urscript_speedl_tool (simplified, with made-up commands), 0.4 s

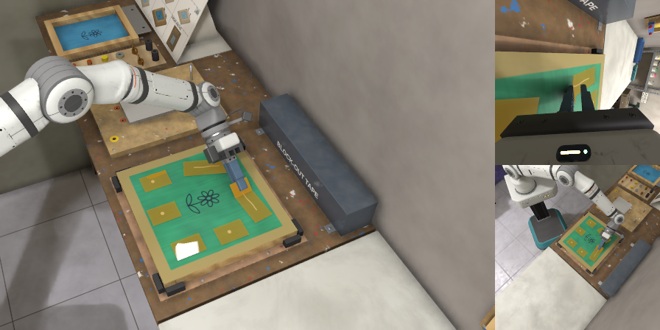R 11 939 794, 43 64 -64, 36 -77 -53, 12. Base. Camera 990, 2 74 68, 100 -3 0

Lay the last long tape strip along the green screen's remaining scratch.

speedl(in_tool([0.000, -0.029, -0.056, 0.00, 0.00, 0.00]), a=5)
rq_move(225)
set_base([0.000, 0.000, 0.000])
